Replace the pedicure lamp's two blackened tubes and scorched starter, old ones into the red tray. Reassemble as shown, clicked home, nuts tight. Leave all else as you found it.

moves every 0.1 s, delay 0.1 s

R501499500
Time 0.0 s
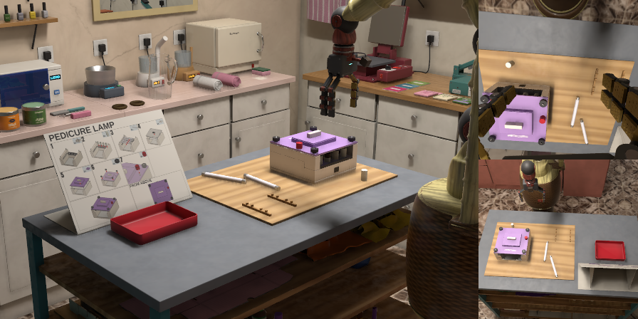C519 R575645789501600499436500423132e641527724

B503504500
B511515500
R500498499 B520528500
B527537501
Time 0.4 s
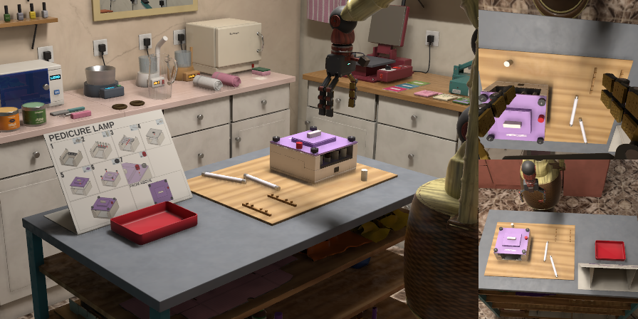C519 R572645789500600499436499423132e638527724

B528537501
B523531501
B513518500
hold
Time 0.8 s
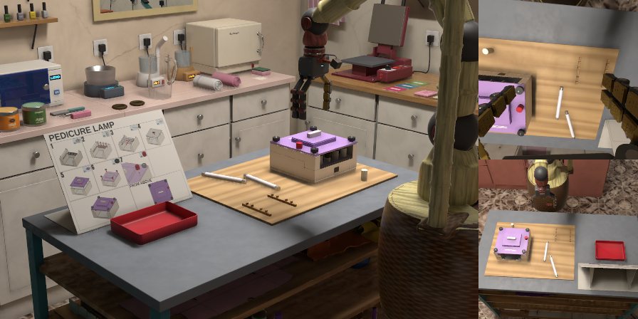C519 R552645783502600499437501423132e622527719

hold
hold
hold
hold
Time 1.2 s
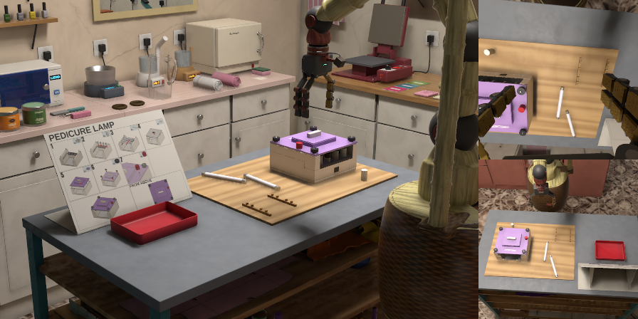C519 R555644784500600499436500423132e621526718

hold
hold
hold
hold
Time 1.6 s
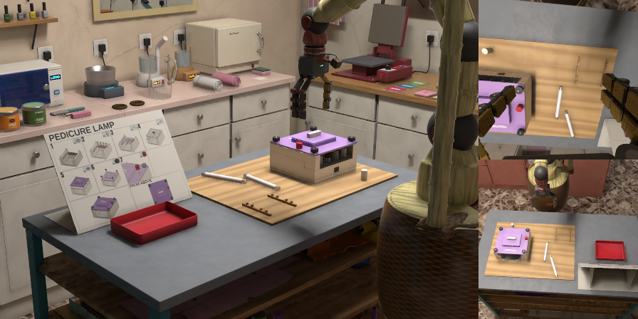C519 R554645783501600499437500423132e620527718

hold
R500497508500504500460
R499496517501510501460
R498501530501523501460
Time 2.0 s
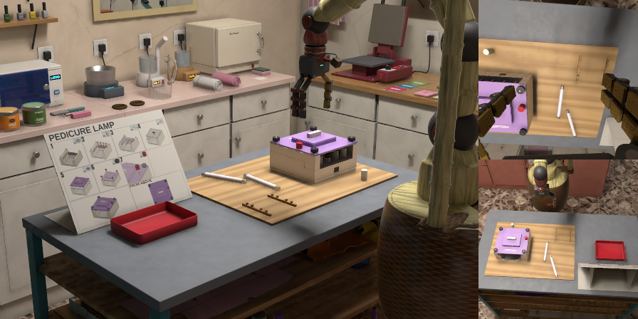C519 R553644786501600500432500427132e619527720

R497508539500536501500
R496515545500543500460
R496518547500546500460
R497521545501546500460
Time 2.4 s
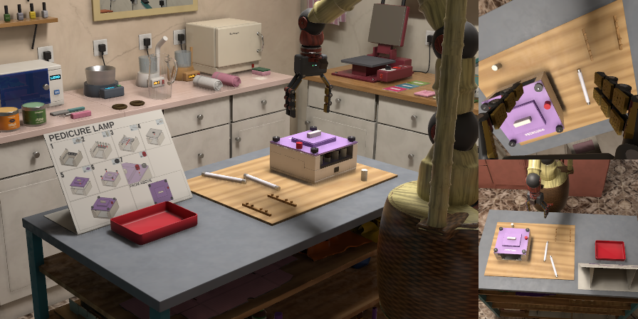C519 R551650804501600499403500474104e611532733

R497521544501547501460
R497522543501546501460
R496524542501546501460
R497525539501543500460
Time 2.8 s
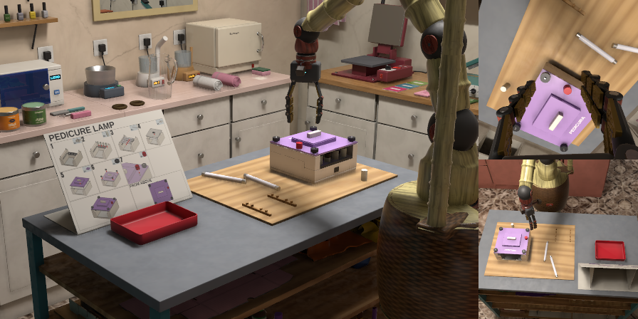C519 R549659821500600499408501539067e604539747

R497525534501539500468
R498520524501527501500
R499516513502515501500
R500507504
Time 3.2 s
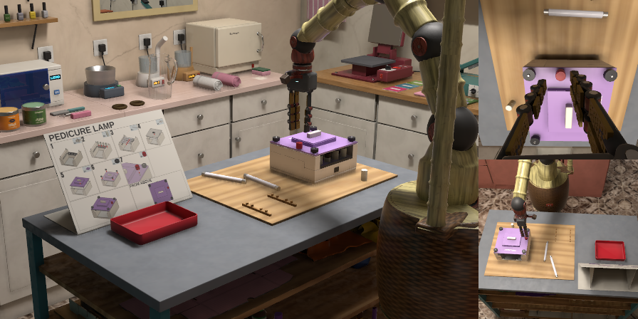C519 R548668832500600498430501571036e601546756

hold
hold
R500499499500500500500
hold
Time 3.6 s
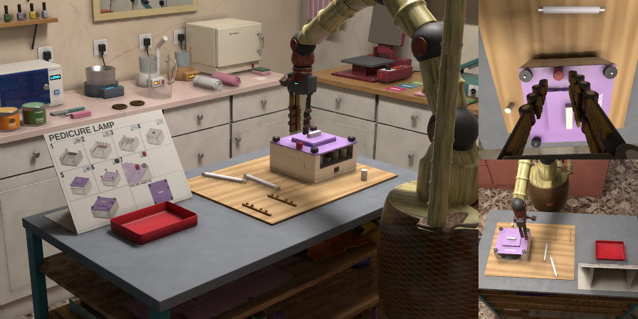C519 R548669833500600500431500573035e600547757

hold
R501507499
R501517498
R501523497
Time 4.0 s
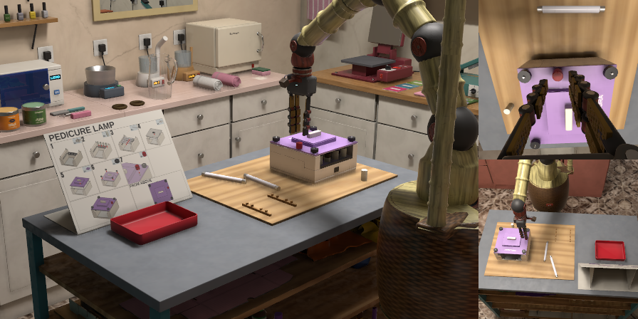C519 R548672833500600500431500573035e600547758

R500520499
R501517499
R501515499
R501508498
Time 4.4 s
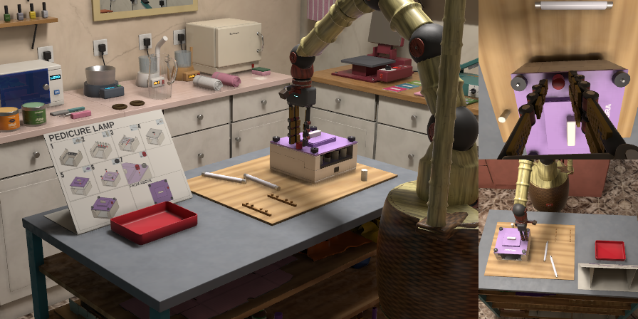C519 R548681833500600500431501573035e598551760

hold
hold
R501498499500500500478
hold
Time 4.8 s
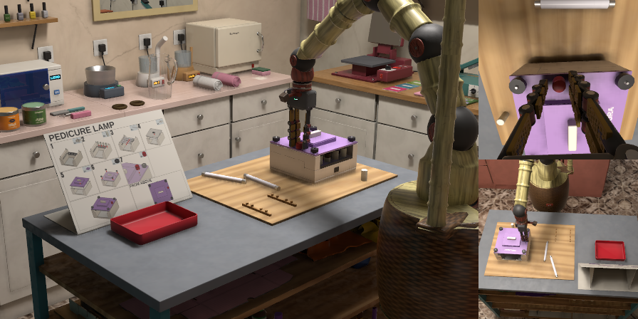C519 R548682832500600500431500573035e597551761

hold
R500498499
hold
hold
